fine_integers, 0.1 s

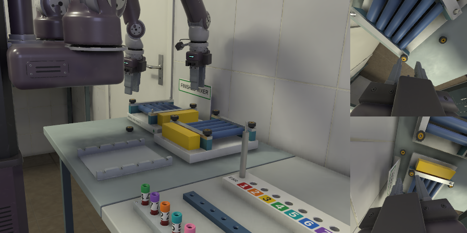R 511 72 155, 6 5 -100, -89 -46 -7, 36. L 323 228 125, -1 13 -99, -83 -55 -6, 36. Base. Camera -159 -872 339, 51 82 -25, 86 -52 3
51134,7207,15519,-26246,15954,-367,3564,32346,22754,12529,-26737,14231,1141,3646,0,0,0

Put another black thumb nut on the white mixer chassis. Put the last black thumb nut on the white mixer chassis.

52148,6360,16176,-28344,10277,-912,3264,31350,21041,11670,-28512,8414,1215,3946,-16,0,0
